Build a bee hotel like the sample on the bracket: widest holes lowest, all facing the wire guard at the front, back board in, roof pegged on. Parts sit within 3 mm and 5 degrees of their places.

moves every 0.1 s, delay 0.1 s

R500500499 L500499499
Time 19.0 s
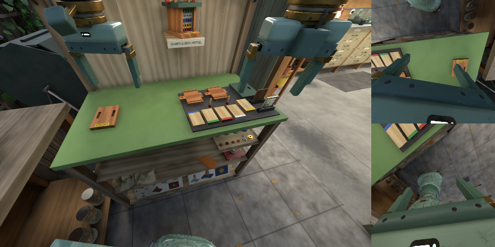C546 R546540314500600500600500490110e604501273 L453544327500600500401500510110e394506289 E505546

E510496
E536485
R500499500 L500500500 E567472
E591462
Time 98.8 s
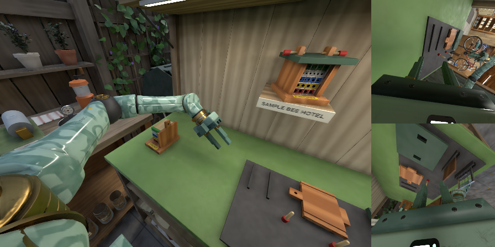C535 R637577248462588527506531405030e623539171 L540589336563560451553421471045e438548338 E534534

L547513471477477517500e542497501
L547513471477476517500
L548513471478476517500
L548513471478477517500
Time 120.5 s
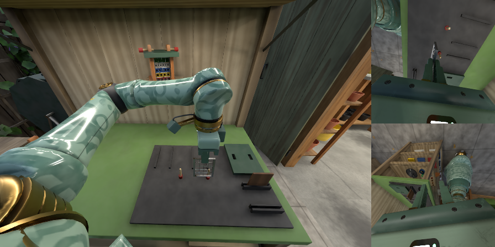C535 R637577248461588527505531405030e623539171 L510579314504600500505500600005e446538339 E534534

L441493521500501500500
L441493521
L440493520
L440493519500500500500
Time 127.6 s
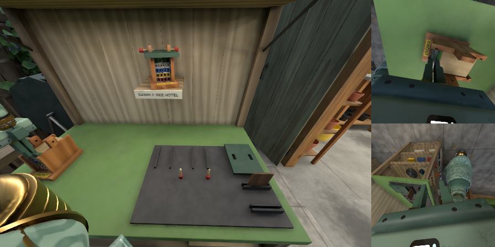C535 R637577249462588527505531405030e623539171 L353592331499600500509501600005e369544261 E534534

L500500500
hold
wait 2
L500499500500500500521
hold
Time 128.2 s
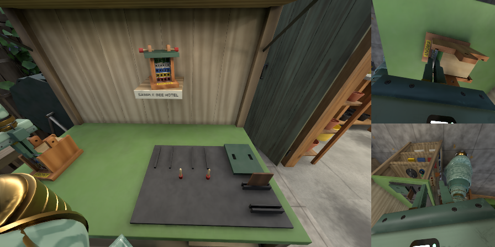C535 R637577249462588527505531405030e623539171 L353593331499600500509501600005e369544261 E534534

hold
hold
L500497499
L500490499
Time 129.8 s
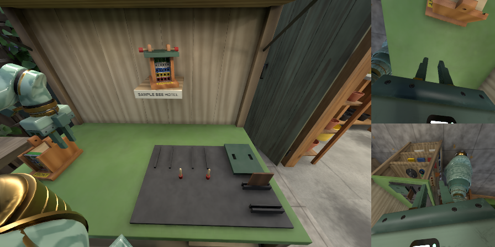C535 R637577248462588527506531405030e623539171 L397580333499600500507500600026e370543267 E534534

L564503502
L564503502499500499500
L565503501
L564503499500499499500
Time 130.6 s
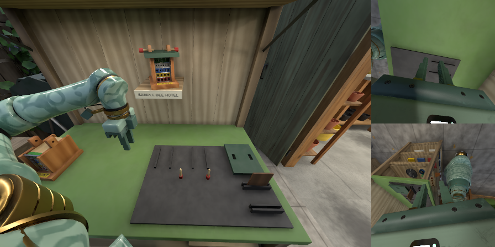C535 R637577249462588527506531405030e623539171 L451583333499600500506500600026e383543305 E534534

L564503495500499499500
L564503492e552489542
L564503490
L564502489
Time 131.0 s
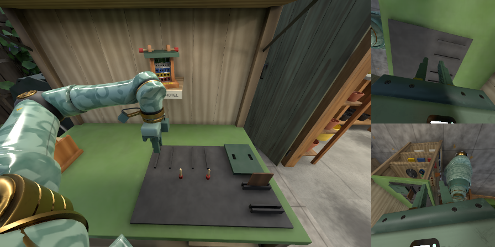C535 R637578249462588527506531405030e623539171 L477584330499600500505500600026e404539325 E534534

L563503488
L563503488500499499500
L563503487
L563503487
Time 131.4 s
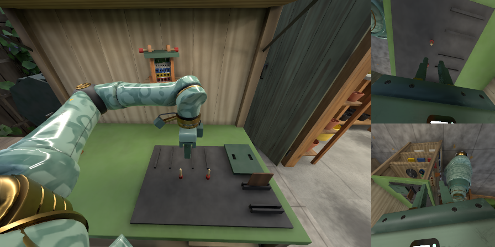C535 R637578249462588527506531405030e623539171 L504586325499600500504500600026e430538337 E534534

L563503487
L563503487500499498500
L562503487
L562503487
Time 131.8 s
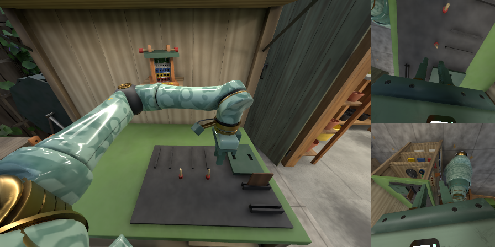C535 R637578249462588527506531405030e623539171 L530587319499600499503501600026e458539338 E534534

L561503487501500499500
L560503488
L552503490501499499500
L540502492
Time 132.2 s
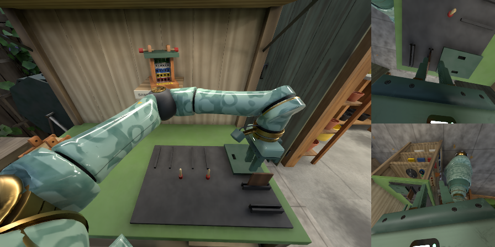C535 R637578249462588527506531405030e623539171 L555588314499600499503501600026e482539331 E534534

L526504495
L513507498
L504508500
L501504500
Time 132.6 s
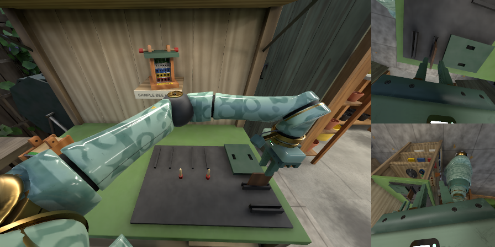C535 R637578249462588527505531405030e623539171 L564591312499600499502501600026e493540324 E534534

hold
hold
hold
L500504500
L501509500500501500500
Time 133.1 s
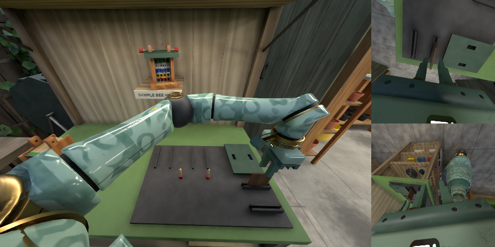C535 R637578249461588527505531405030e623539171 L565592312500600499502501600026e494540324 E534534

L501512499
L500511499
L499507500
hold
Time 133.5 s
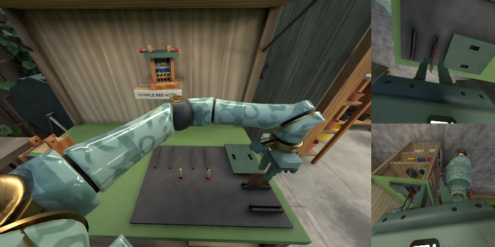C535 R637578249461588527505531405030e623539171 L565596312500600499503501600026e494543324 E534534

hold
hold
L500499500500501500474
hold
hold
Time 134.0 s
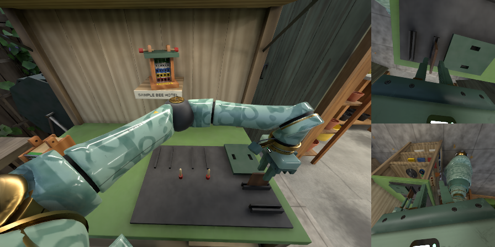C535 R637578249461588527505531405030e623539171 L565597312500600499504501600024e494543324 E534534

L499500499
L499496499
L499490500
L499479500
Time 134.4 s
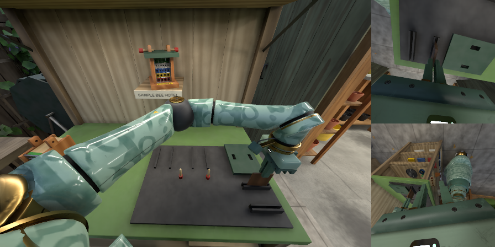C535 R637578249461588527505531405030e623539171 L565596312500600499504501600005e494543324 E534534

L497468500
L490466500
L480472503500500499500
L466481505
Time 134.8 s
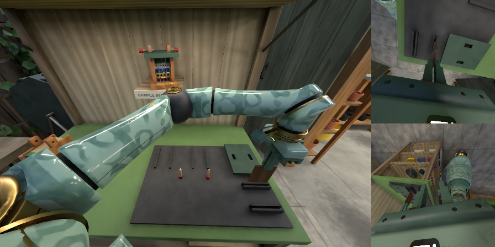C535 R637578249461588527505531405030e622539171 L563585312500600500504500600005e492536325 E534534

L452489508
L443493509
L440494510
L439494510499500500500
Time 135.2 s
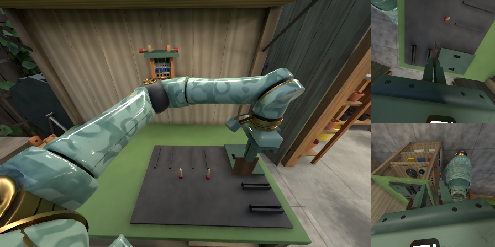C535 R637578249461588527505531405030e623539171 L545579316502600500504500600005e475534333 E534534

L438494510499501500500
L438494510
L438494510
L438494510
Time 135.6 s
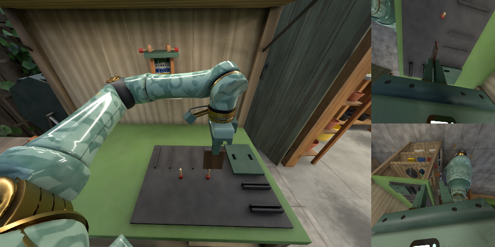C535 R637578249461588527505531405030e623539171 L520577320503600500505500600005e449534338 E534534

L438494510499500500500
L439494511
L438493511500501500500
L438494510
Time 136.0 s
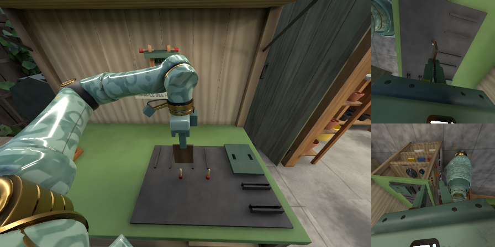C535 R637578249461588527505531405030e623539171 L494574325504600499505501600005e422535334 E534534

L438494509
L438494509
L438494509500501500500
L438494508
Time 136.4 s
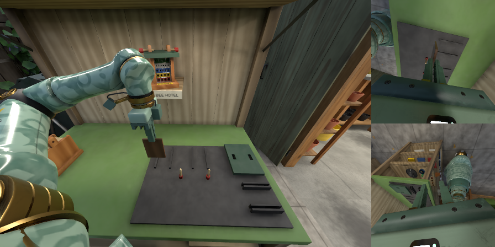C535 R637578249461588527505531405030e623539171 L468571329504600499506500600005e397537320 E534534

L437494507
L438494508500500500500
L438495511
L438495514
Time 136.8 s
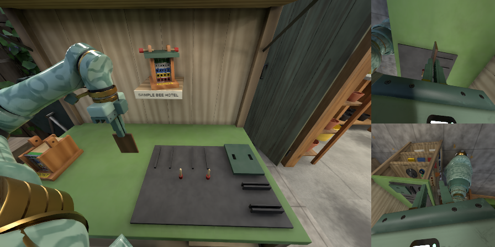C535 R637578249461588527505531405030e623539171 L442569333506600499507500600005e381544302 E534534

L439495515500500501500e484487463
L439494517e487480466
L439493518500501501500
L439494518501501500500
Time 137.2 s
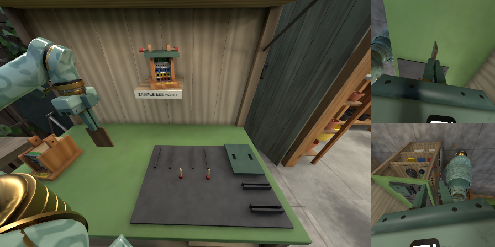C535 R637577248461588527505531405030e623539171 L417566339506600498507501600005e374540287 E534534

L439495518
L439494518
L439494518e503486505
L439494518
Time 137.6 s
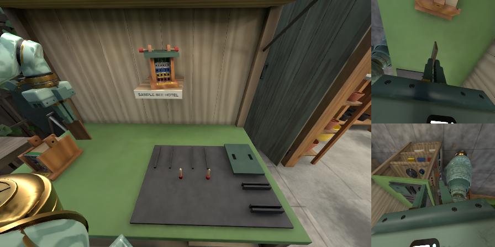C535 R637577249461588527505531405030e623539171 L392564347507600498508501600005e373534282 E534534

L439495518500500501500
L442495517
L448495515501501501500
L459500512
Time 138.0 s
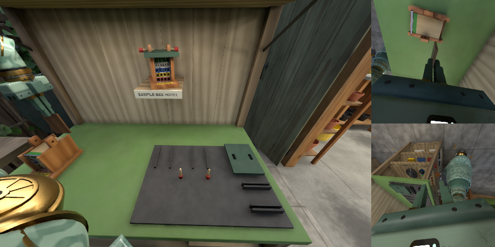C535 R637577248462588527505531405030e623539171 L367561355508600498508501600005e376528288 E534534

L472508508
L484513504500500501500
L493515502
L498512501
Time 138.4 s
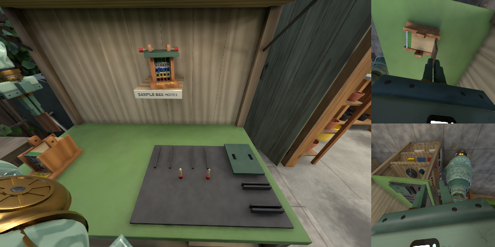C535 R637577248462588527505531405030e623539171 L355563358508600499509501600005e380527296 E534534

L500506500
hold
hold
L499502500500500499500
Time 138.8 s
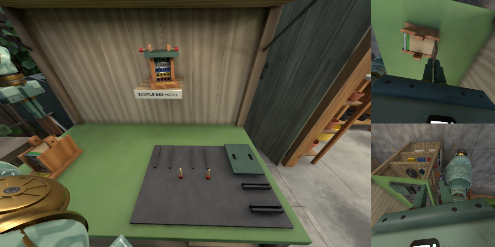C535 R637577248461588527505531405030e623539171 L354566359508600499509501600005e379529296 E534534

L499505502
L499506502
L500505501
L500502500
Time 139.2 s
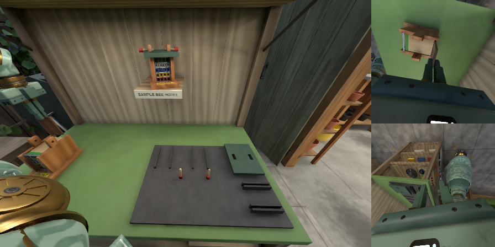C535 R637577248462588527505531405030e623539171 L354568359509600498509501600005e380530297 E534534

hold
hold
hold
L500501499500499499500
L500502499
